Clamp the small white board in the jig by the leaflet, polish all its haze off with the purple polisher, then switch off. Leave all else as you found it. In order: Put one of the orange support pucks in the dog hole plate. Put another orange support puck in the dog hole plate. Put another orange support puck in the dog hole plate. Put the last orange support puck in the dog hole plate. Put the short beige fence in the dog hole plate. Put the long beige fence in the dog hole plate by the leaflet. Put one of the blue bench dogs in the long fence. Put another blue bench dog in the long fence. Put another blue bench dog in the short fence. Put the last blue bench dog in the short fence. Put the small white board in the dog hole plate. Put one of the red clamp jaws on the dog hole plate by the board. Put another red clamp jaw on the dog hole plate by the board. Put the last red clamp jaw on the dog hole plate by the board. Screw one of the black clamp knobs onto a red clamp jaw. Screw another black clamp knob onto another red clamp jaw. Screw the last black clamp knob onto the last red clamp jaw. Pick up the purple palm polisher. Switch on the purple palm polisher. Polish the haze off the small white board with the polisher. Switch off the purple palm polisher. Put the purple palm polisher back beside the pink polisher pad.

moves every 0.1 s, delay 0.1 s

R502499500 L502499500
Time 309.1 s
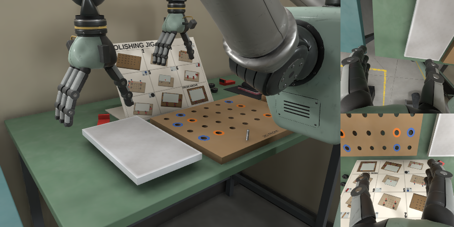C521 R508544499500600500424500435126t500425645i523574647m500574647r477574647e583470499 L465550390500600501577499564126t500576645i523426647m500426647r477426647e503471325

R502498500 L502497500
R502494500e498496499 L501494500e499495501
R502489500e498490499 L501489500e498489501
R502483500e498484499 L502483500e498484501
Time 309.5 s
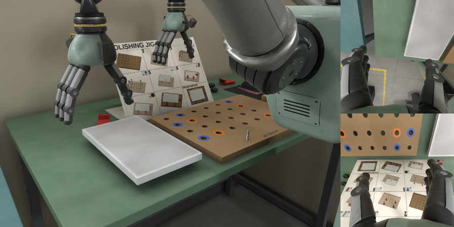C521 R508542499501600500424500435126t500425645i523574647m500574647r477574647e583468499 L465547390500600501577499564126t500576645i523426647m500426647r477426647e503469325

R502480500e498481498 L502479500e499481501
R502475499e498479497 L502475500e500478502
R502474499e498479496 L502474500e500477502
R502477500e498480498 L502477499e500478502
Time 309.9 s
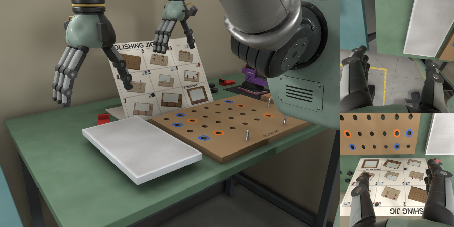C521 R508532499500600500424500435126t500425645i523574647m500574647r477574647e583459499 L465537390500600501577499564126t500576645i523426647m500426647r477426647e504460326

R502480500e498481499 L501479499e499479501
R501479500e498481499 L501479500e498480501
R501478500e498480498 L501478500e498479501
R502478500e498480498 L502478500e499479501
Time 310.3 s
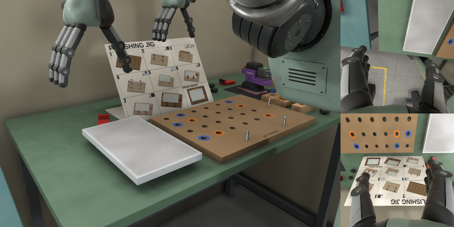C521 R508522499500600500424500435126t500425645i523574647m500574647r477574647e583450498 L465528390501600501577499564126t500576645i523426647m500426647r477426647e504450326

R502480499e498481499 L502479500e498480501
R502479499e498480499 L502478500e498479501
R502478500e498480499 L502478500e499479501
R502478500e498480498 L502478500e499479501
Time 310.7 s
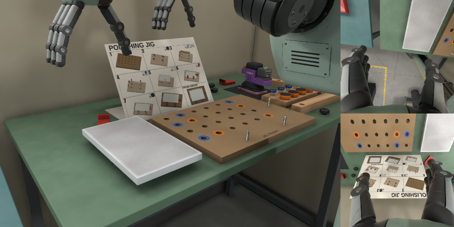C521 R508512499500600500424500435126t500425645i523574647m500574647r477574647e583440498 L465518390501600501577499564126t500576645i523426647m500426647r477426647e504441326

R502478500e498480498 L502478500e499479501
R502479500e498480499 L502478499e499479501
R502479500e498480500 L502479499e498479501
R502478500e498480499 L502478500e498478501
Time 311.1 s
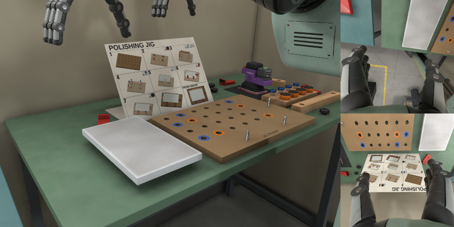C521 R508503499501600500424500435126t500425645i523574647m500574647r477574647e583431499 L465509390501600501577499564126t500576645i523426647m500426647r477426647e504432325

R502477500e498479499 L501477500e498478502
R502478499e498479498 L501477500e498479502
R502478499e498480498 L502478500e499479501
R502480500e498481499 L502480500e498480501
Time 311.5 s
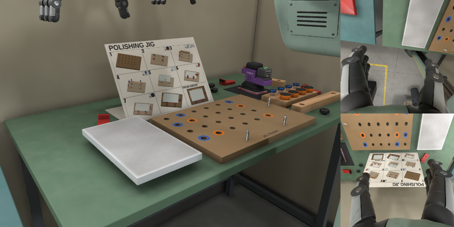C521 R508494499500600500424500435126t500425645i523574647m500574647r477574647e583422499 L465499390501600501577499564126t500576645i523426647m500426647r477426647e504423326

R502484500e498483502 L502484500e496482500
R503490500e498489502 L502490500e496488500
Re498496500 L502495500
hold
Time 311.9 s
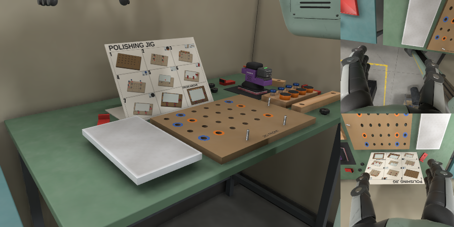C521 R508490499501600500424500435126t500425645i523574647m500574647r477574647e583416500 L465496390501600501577499564126t500576645i523426647m500426647r477426647e503417325

hold
hold
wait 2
L502500499501498500500
L502501498501495500500
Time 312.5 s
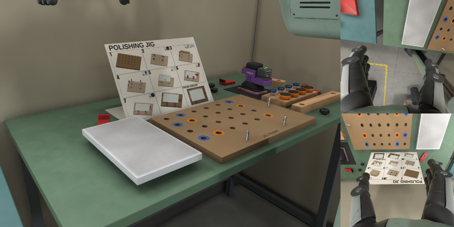C521 R508490499501600500424500435126t500425645i523574647m500574647r477574647e583416500 L465496390500600501577499564126t500576645i523426647m500426647r477426647e503418325

L502503497502492499500
L502505497502489498500
L503506497503487498500
L503508496503485498500
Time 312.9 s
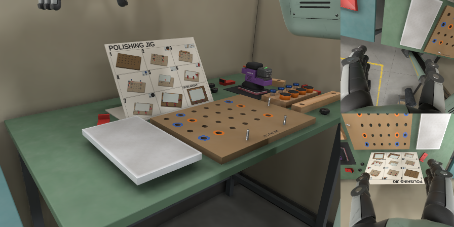C521 R508490499501600500424500435126t500425645i523574647m500574647r477574647e583416500 L466498389503600504567495574126t500576645i523426647m500426647r477426647e503421322

L504510497504482497500
L505511498504480496500
L505513499504479495500e494522491
L506515501504478493500e492526490
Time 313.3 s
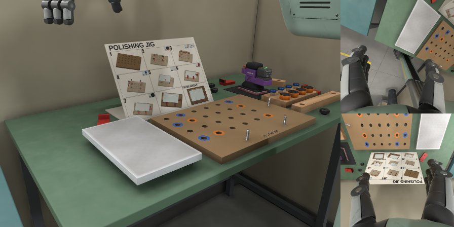C521 R508490499500600500424500435126t500425645i523574647m500574647r477574647e583416500 L467504388507599512540486591126t500576645i523426647m500426647r477426647e502429317

L507516504504476493500e493526491
L507516506503475492500e491526494
R502499500 L509517509502475491500e489529494
L510518512502475490500e488530497
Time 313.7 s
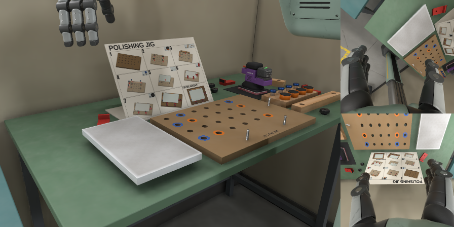C521 R508490499501600500424500435126t500425645i523574647m500574647r477574647e583416500 L469510390513597520507479598126t500576645i523426647m500426647r477426647e499441313

L511518515501474489500e487530499
L512518518500474488500e485530502
L513517520499475487500e483530505
L514515522498475488500e483528509
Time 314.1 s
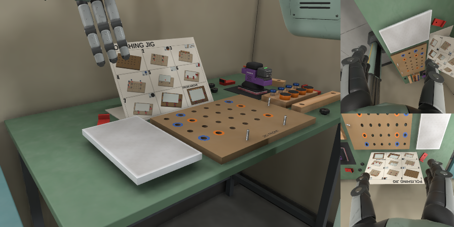C521 R508490499501600500424500435126t500425645i523574647m500574647r477574647e583416499 L474519398522594527462482591126t500576645i523426647m500426647r477426647e493454313

L515513524496475488500e482524511
L516512525495476488500e481522515
L516511526494477488500e480519518
L515508525492478489500e478515520
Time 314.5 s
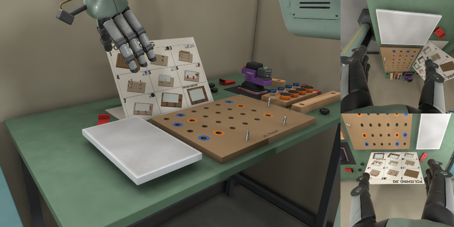C521 R508490499500600500424500435126t500425645i523574647m500574647r477574647e583416500 L480525409528591530430499571126t500576645i523426647m500426647r477426647e486463319

L514507523491478491500e479511522
L513505522490478492500e481507523
L513504521490478493500
L512503518489478495500
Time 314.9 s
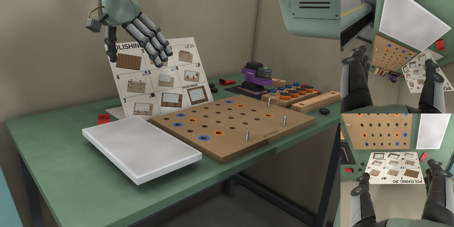C521 R508490499501600500424500435126t500425645i523574647m500574647r477574647e583416500 L485528419531592525412518544126t500576645i523426647m500426647r477426647e477467329

Re498501498 L509501515488479497500e484496524
L507500513488479498500e486490524
L505499511487476500500e487486525
L503499509487476502500e488482523
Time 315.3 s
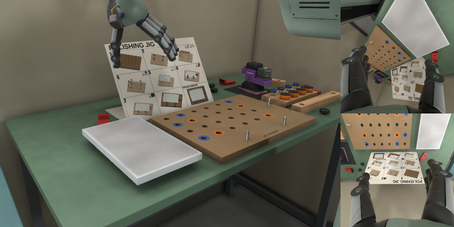C521 R508490499501600500424500435126t500425645i523574647m500574647r477574647e583416499 L488529424528594520405525516126t500576645i523426647m500426647r477426647e471464338

L501498506489479502500e491484519
L499497504490480503500e493482518
L497497501491481504500e495483515
L495496500492481505500e497481514
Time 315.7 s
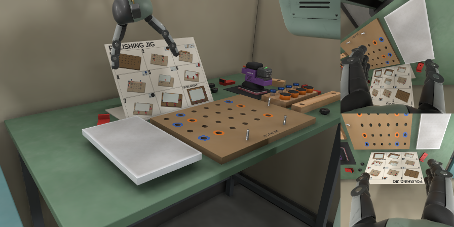C521 R508490499501600500424500435126t500425645i523574647m500574647r477574647e583416499 L487528426519597511404521481126t500576645i523426647m500426647r477426647e469456346

L495496499493482505500e498482513
L495495498494483506500e499483510
L494495497495484506500e501483511
L494495497495486505500e500485508
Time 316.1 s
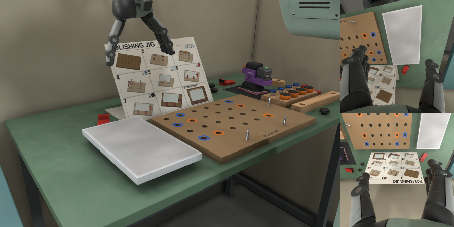C521 R508490499501600500424500435126t500425645i523574647m500574647r477574647e583416499 L483527425508600505413509452126t500576645i523426647m500426647r477426647e469449350

L495495497496488505500e500487506
L496496497497490504500e501488506
L496496497498492503500e502489504
L497497498499494503500
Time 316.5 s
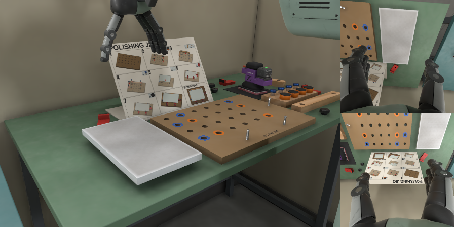C521 R508490499501600500424500435126t500425645i523574647m500574647r477574647e583416499 L480525424502600501421502439126t500576645i523426647m500426647r477426647e469444352

L499498498499496502500
L501498499499498501500
hold
hold
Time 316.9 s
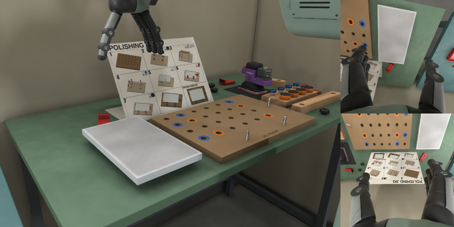C521 R508490499501600500424500435126t500425645i523574647m500574647r477574647e583416499 L479525423500600500424500435126t500576645i523426647m500426647r477426647e469443353

hold
hold
L503499500
L504498500
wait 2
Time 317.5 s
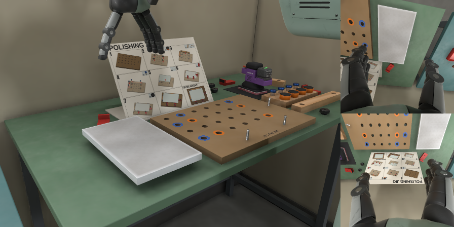C521 R508490499501600500424500435126t500425645i523574647m500574647r477574647e583416499 L480525423500600500424500436126t500576645i523426647m500426647r477426647e469443353

hold
R516510504500498500500t500502500i500498500m500498500r500498500e513498512
R531521509500495501500t500506500i500494500m500494500r500494500e528493524
R543529515500494501500t500509500i500491500m500491500r500491500e539491528
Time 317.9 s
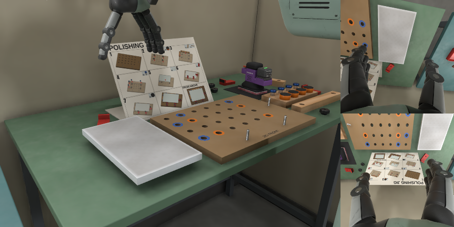C521 R516496502500600500427500431124t500428645i523570647m500570647r477570647e590415505 L480525423500600500424500435126t500576645i523426647m500426647r477426647e469443353

R550534516500493500500t500511500i500489500m500489500r500489500e540496529
R552536515500492500500t500510500i500489500m500489500r500489500e538505532
R550536515500492500500t500508500i500489500m500489500r500489500e536514533
R551537516500492500500t500506499i500489499m500489499r500489499e537520534
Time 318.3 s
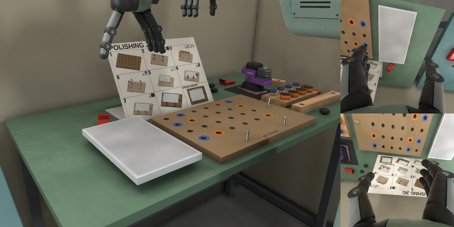C521 R535510508500600500434500425102t500438646i523558647m500558647r477558647e607416518 L480525424500600500424500436126t500576645i523426647m500426647r477426647e469443353

R551536516500492500500t500506499i500489499m500489499r500489499e538520530
R551536516500492500500t500506500i500489500m500489500r500489500e537518524
R552537516500492500500t500508499i500489500m500489500r500489500e537519521
R552537516500492500500t500509499i500489500m500489500r500489500e537520518
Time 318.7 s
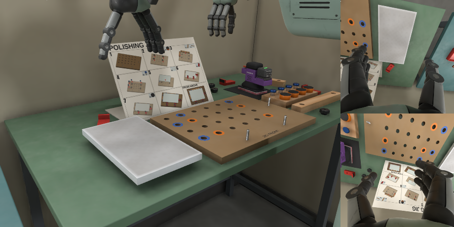C521 R557527515500600500444500417083t500445645i523545647m500545647r477545647e625424530 L480525424500600500424500435126t500576645i523426647m500426647r477426647e469443352

R550536516500492500500t500510500i500495500m500495500r500495500e538523517
R550536516500493500500t500510500i500495500m500495500r500495500e541533518
R550536516500493500500t500510500e543537515
R552537516500492499500t500501500i500498500m500498500r500498500e548542512
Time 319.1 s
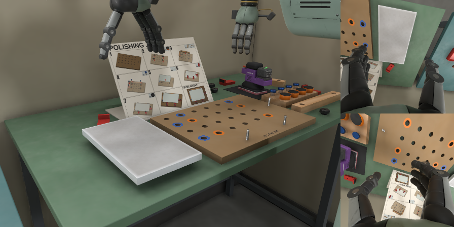C521 R581545522499600500455499411064t500456645i523538646m500538646r477538646e644437537 L480525424500600500424500435126t500576645i523426647m500426647r477426647e469443352

R551536516500492500500t500510499i500493499m500493499r500493499e548540505
R551537516500492500500t500502500i500499500m500499500r500499500e551540500
R551537515501492500500t500501500e552541494
R549535515501493500500t500502501e551541488
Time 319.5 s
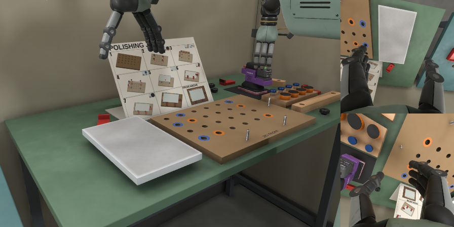C521 R601559528499600499465499406058t500460645i523535646m500535646r477535646e667455537 L480525424500600500424500435126t500576645i523426647m500426647r477426647e469443352

R547533514501493500500t500502500i500502500e545533484
R542529512500493499500m500501500r500501500e537525484
R533524510500495500500e528519486
R526519508501496500500e522513487
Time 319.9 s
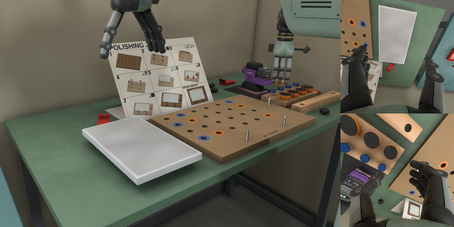C521 R619573534500600499474499403058t500461645i523537646m500536646r477536646e684468530 L480525424500600500424500435126t500576645i523426647m500426647r477426647e469443353

R517512505501497500500e513508490
R510507502e506505496
R505502501
hold
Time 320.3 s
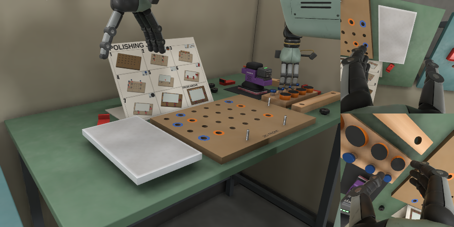C521 R624576536500600500477499403058t500461645i523537646m500537646r477537646e688470527 L480525424500600500424500435126t500576645i523426647m500426647r477426647e469443353

hold
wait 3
R500499498
hold
R501499498
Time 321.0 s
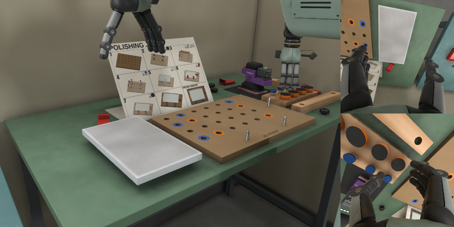C521 R624576536500600500477500403058t500461645i523537646m500537646r477537646e689470527 L480525424500600500424500435126t500576645i523426647m500426647r477426647e469443353

hold
hold
R502510499
R504520498501500500500
